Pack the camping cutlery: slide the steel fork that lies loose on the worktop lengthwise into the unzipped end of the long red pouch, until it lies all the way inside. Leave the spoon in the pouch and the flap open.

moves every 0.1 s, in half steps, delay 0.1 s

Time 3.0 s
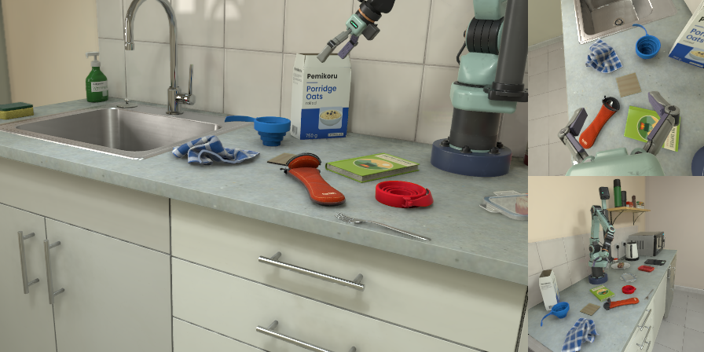C517 R530527533446578531550500587092e601444540

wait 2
Re495500507
hold
Re489500514
hold
Re487500516
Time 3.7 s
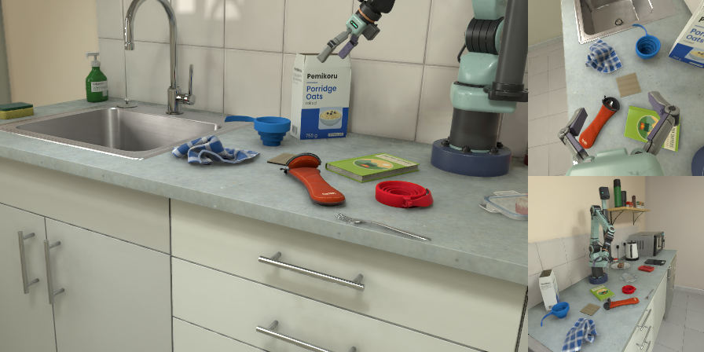C517 R530527533446578531550500587092e600444542

hold
Re485502518
R500500498500500500460
R504504487500500500460
R510510467500500500460
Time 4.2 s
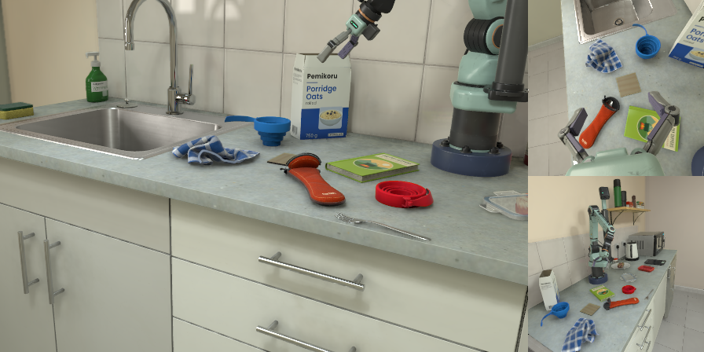C517 R530527533446578531550500587092e597444544

R519518442498500498500e475510481
R524524423495500495460e466514474
R530532400486498489460
R535538384475496481478
R538544379462494473500
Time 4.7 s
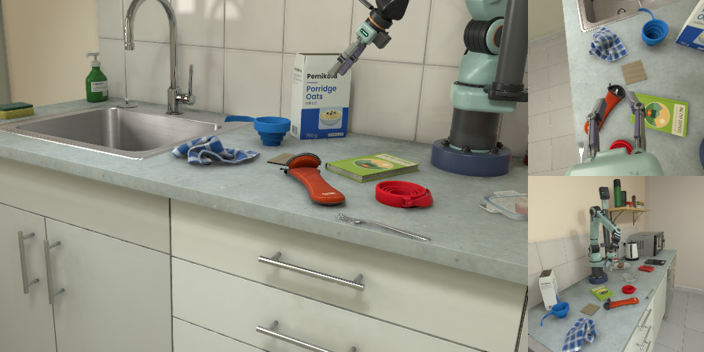C517 R535532517449582526549503587023e591447538

R539548377453494469500
R538552379448492470500
R536556380452492473500
R536560382465496479500
R533562384480498488500
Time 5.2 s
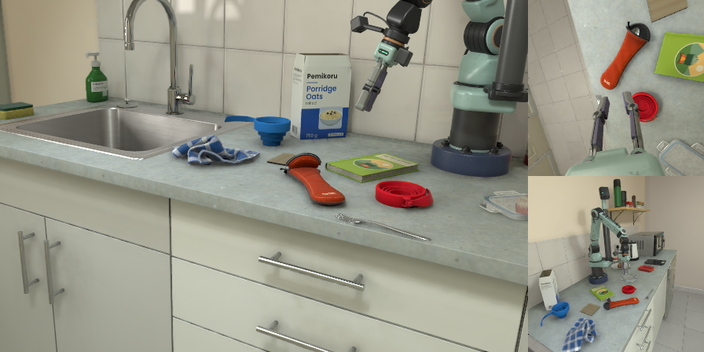C517 R544544489469595493547522585023e581453534

R531566386503502496500
R528568389524506502500
R524572399539508507500
R523574409545510508500
R516578426536508504500
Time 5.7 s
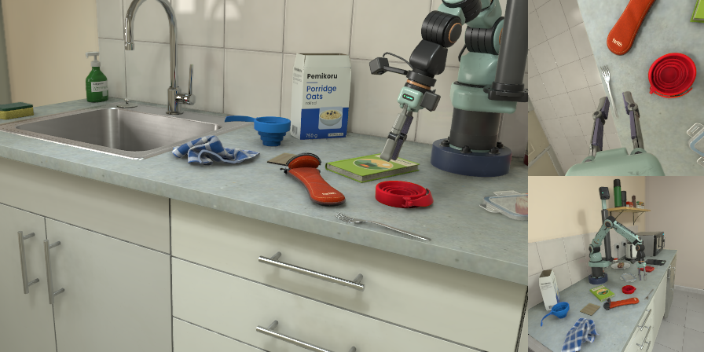C517 R551558465471596501550514585023e577468512

R509580441522504502500
R499570461508502499500
R493556481
R493532495
R496516499
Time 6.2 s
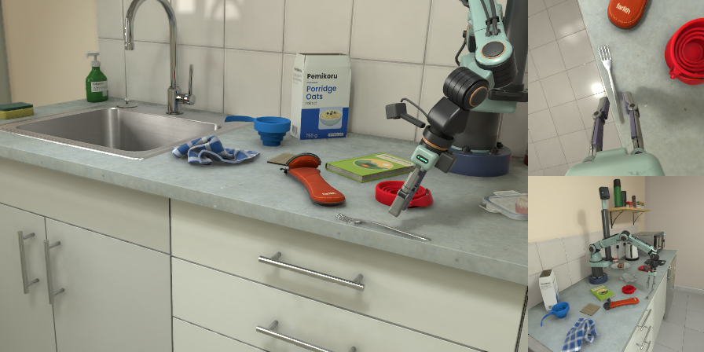C517 R552576453470593520554500584023e584492491

hold
hold
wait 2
R500504500
R500508500
R498512500500498500500
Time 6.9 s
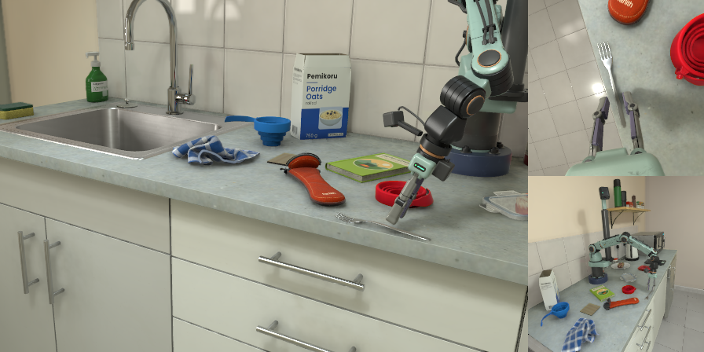C517 R552578453469593519553500584023e584493491

R498512498
R500512498
R500512498
R500512500
R500512500
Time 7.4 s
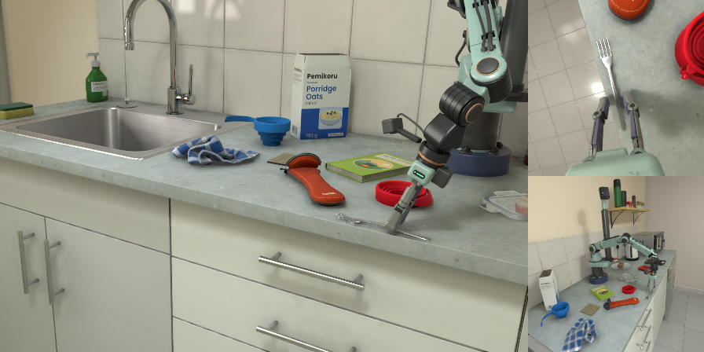C517 R552581453469593519553500585023e584495491

R500512500
R500510500
R500500500
hold
hold
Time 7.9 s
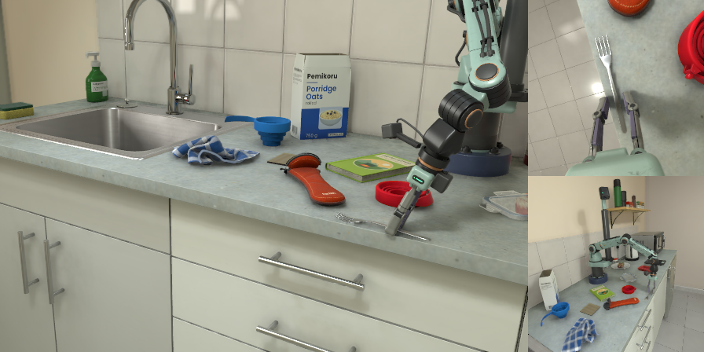C517 R552582453469593519553500585023e584496490

hold
hold
hold
R500500500500500500483
hold
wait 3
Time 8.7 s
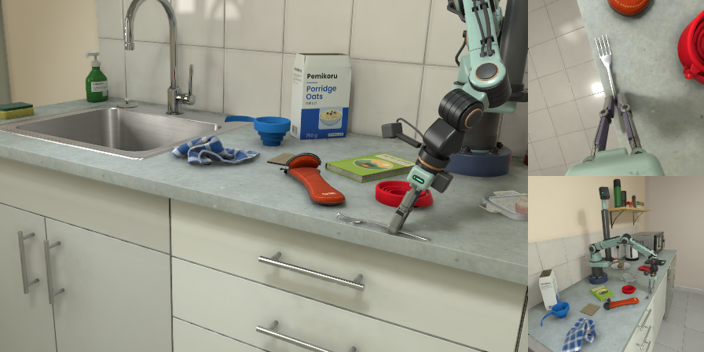C517 R552582453469593519553500585006e584496490

hold
R499484506500500500497
R496464513500502500500
R488438532496510501500
R485426550489522502500
R481432562481542505500
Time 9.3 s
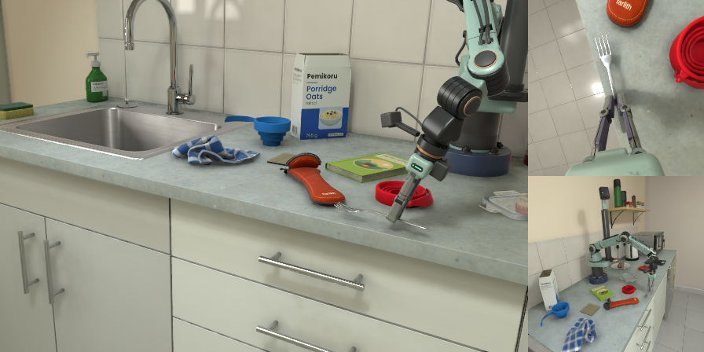C517 R551576455470593519554501584006e582490493

R480446564473558503500
R481462562465568502500
R481470558463570501500
R481474558461570501500
R481476558462570499500e465460591
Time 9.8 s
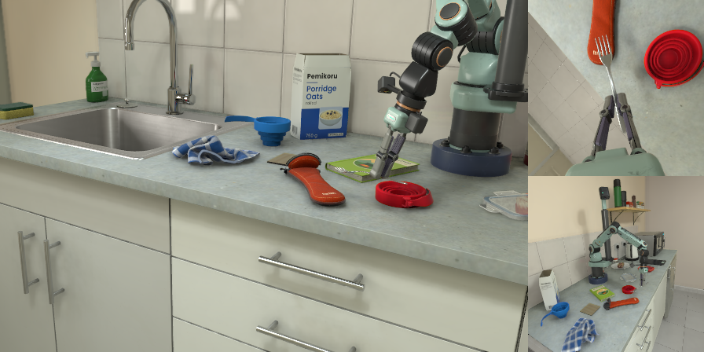C517 R546564471474596508587519545006e571471515

R483478562464570498500e469464592
R482482564464570498500
R480484567466572496500
R479484569466572496500
R479486571470572495500
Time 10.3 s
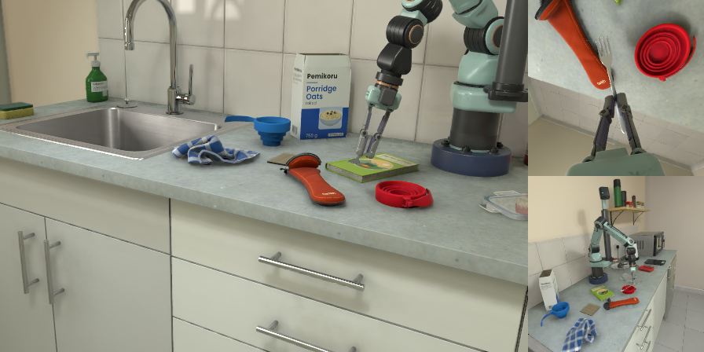C517 R542559486477597493596522484006e566464536

R479488573472574495500
R476492575475574493500
R476492575477576494500
R478496575479576494500
R478496575481576492500
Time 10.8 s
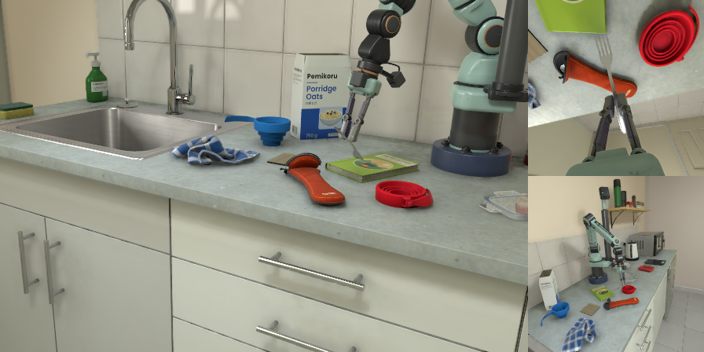C517 R537557501475596487574510434006e567459548

R476500575483576491500e507496550
R476500575486578489500e504498547
R476502575488578490500
R477504573488578488500
R475506571486576485500
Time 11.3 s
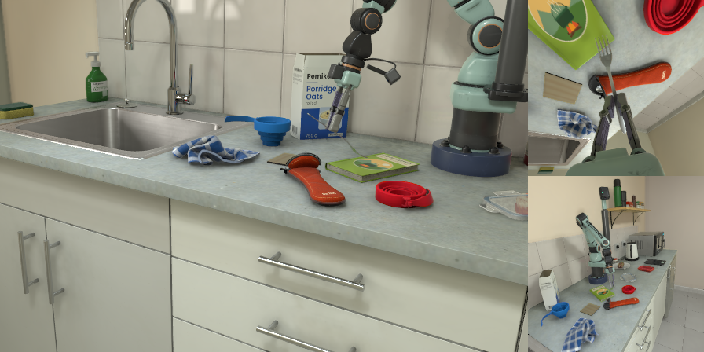C517 R531556520475596491515495401006e569458561

R477508569485576483500
R478510567485576481500
R478510565485576481500
R479512561487574479500
R479514559486574477500
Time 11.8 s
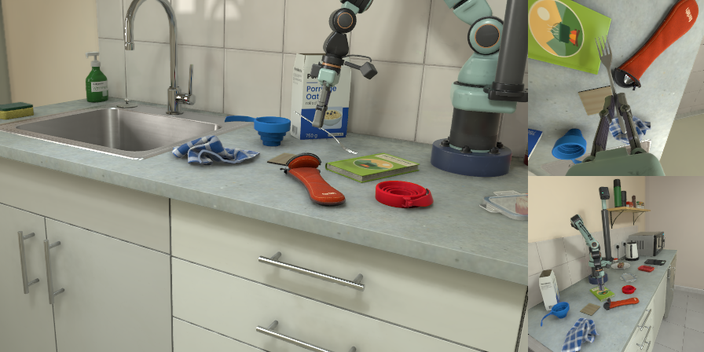C517 R525558536484598492454486412006e568461570

R482518556486574477500e484532546
R482518554486574477500
R482520552488574477500
R481524549490572478500
R483534550491568480500
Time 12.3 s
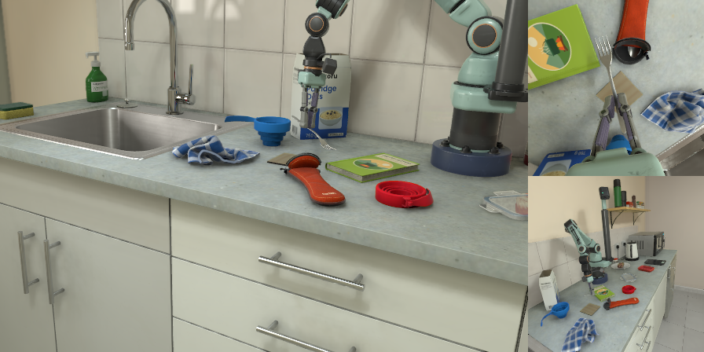C517 R521563549497599487411491456006e565469580

R483542550493558482500
R486544542496538489500
R491540529499518496500
R496526513
R499512506500500500500
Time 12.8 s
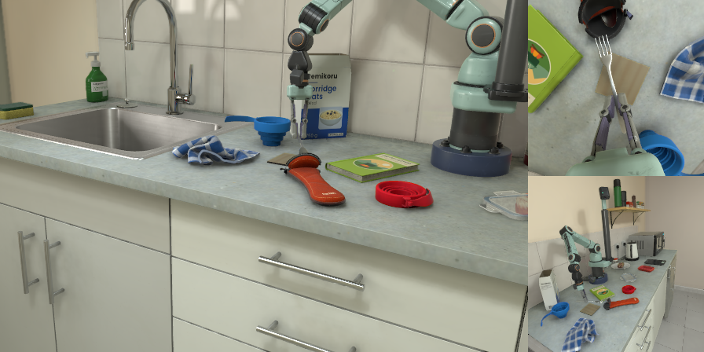C517 R517572558502599483401500489006e561477585

hold
hold
R503504484
R505508470
R508510459502500500500
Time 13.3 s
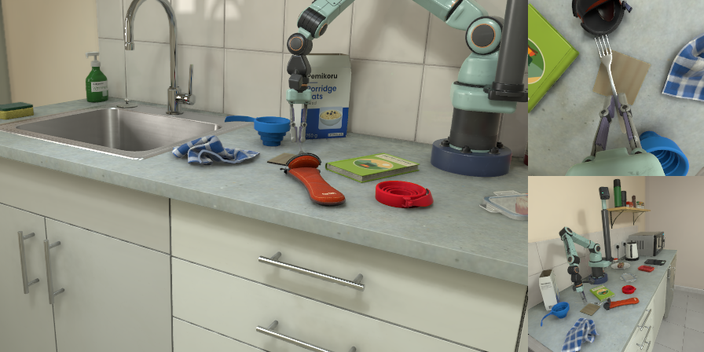C517 R518573558502599483401500489006e561478585

R508508455
R507508450
R507508450496500499500
R507512452490500498500
R508514459486500497500
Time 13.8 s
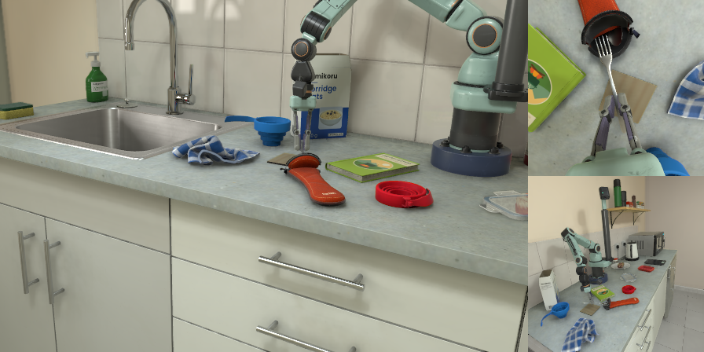C517 R519575546502599483401500488006e557479581

R504516464484500499500
R504516468482500499500
R501514470484500499500
R501512472488498498500
R499508471492496499500
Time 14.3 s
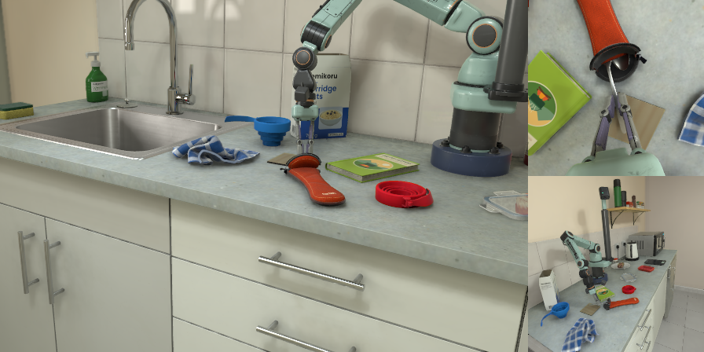C517 R520579538503596471401500488006e556485583

R499506473496492499500
R497502481
R498500489500496500513
R499500496
hold
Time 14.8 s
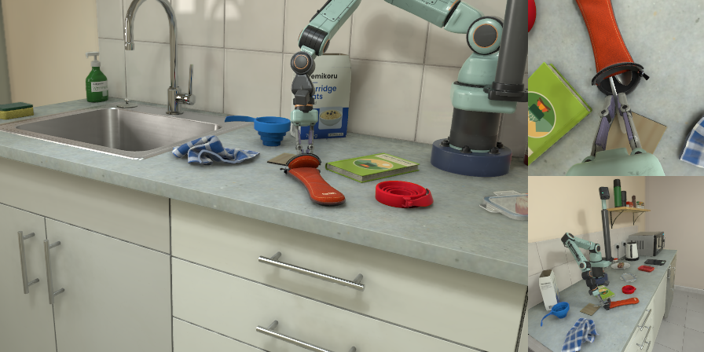C517 R520580533505595469401500484010e554486581

hold
R500500502502500500500
R498500512510500502500
R496500524518500503500
R494502533526500505500e498488479
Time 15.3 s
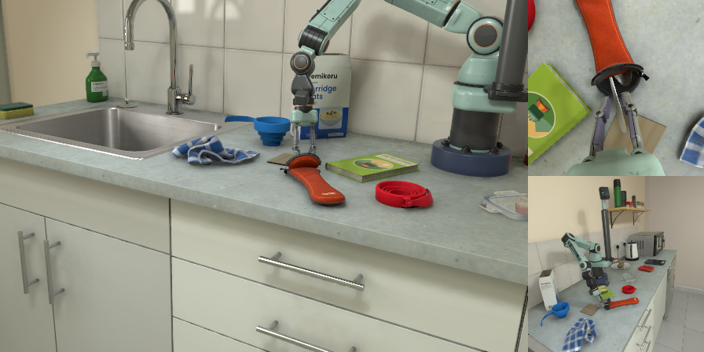C517 R520580535505596472401500484019e554485579

R493504537530500505500
R494504542533500506500
R494504542532500504500
R495502540524500502500
R494502533516500503500
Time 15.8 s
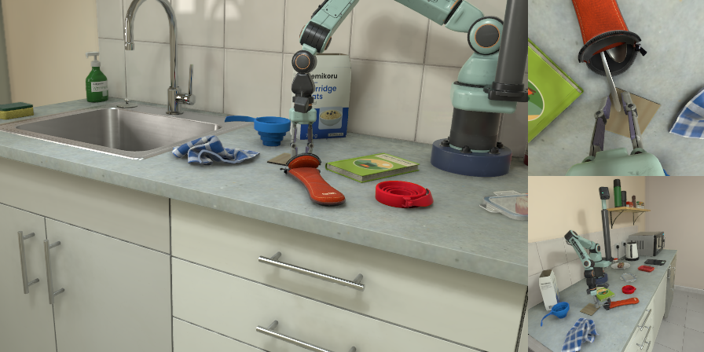C517 R518581544501600495401500484019e553482573

R496500522
hold
hold
R500500500500500500488
hold
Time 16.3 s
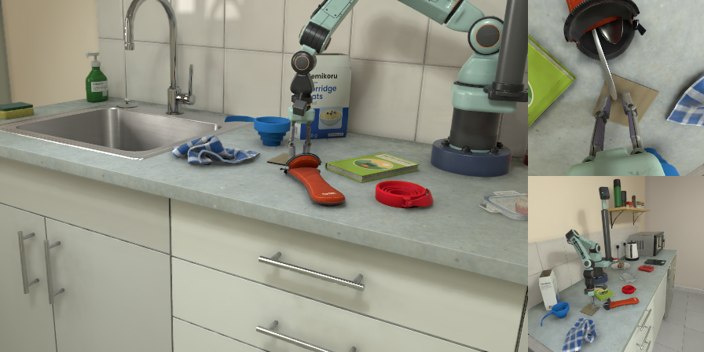C517 R518581547500600500401500484019e553482573

hold
hold
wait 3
R500500500500500500497
hold
hold
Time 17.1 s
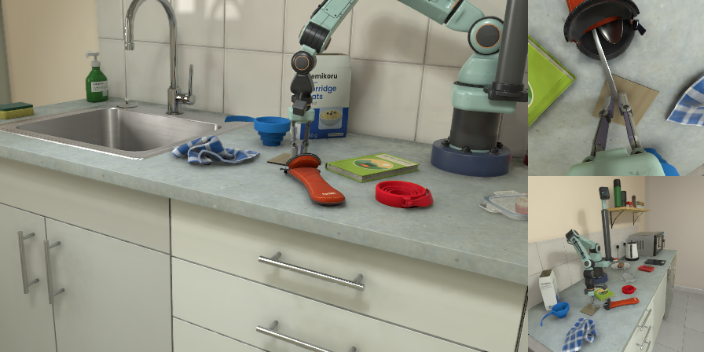C517 R518581547500600500401500484008e553482573

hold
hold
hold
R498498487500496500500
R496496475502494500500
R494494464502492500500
